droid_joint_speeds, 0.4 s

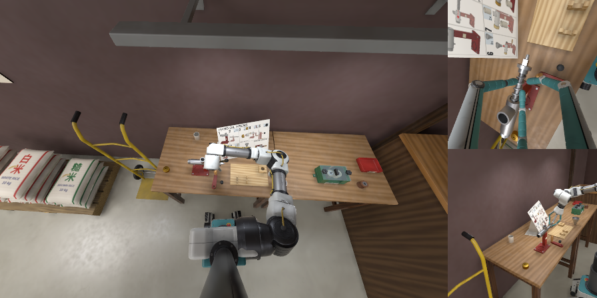R joints 69 21 -77 112 -130 101 103, 468 41 187, 38 -1 -93, -87 35 -36, 23, tips 0 -18 198, 16 9 197, -16 9 197. Torso joints 458. Base. Camera 45 -7 1165, 48 -2 -87, -4 -100 0

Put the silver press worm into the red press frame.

[-0.09, 0.18, 0.13, 0.11, -0.04, 0.06, 1.23, 0.87, 0.000, -0.022, 0.010, 0.025, 0.013, 0.007, -0.021, 0.012, 0.010, 0.001, 0.000, 0.000, 0.000]
